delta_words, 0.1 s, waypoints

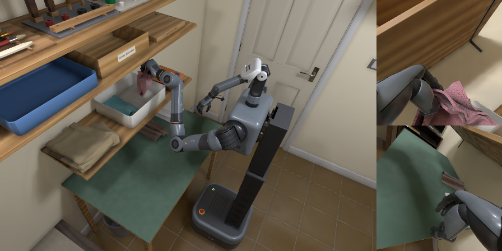R 213 1270 1431, -1 100 1, -90 0 -44, 36, tips 17 20 124, 26 73 124, 6 73 124, -15 73 121. L -195 771 1220, -58 62 52, 47 78 -41, 6, tips 10 -27 123, 23 -47 124, 6 -51 127, -13 -49 121. Base. Camera 1365, 5 71 70, 100 -7 0

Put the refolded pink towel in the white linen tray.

R right 0 open 1t500500500i500500500m500500500r500501500 L right 21 down 37 near 12 tipnear 8 tipright 8 close 6t511468488i499518491m500514492r501501500 B500500500
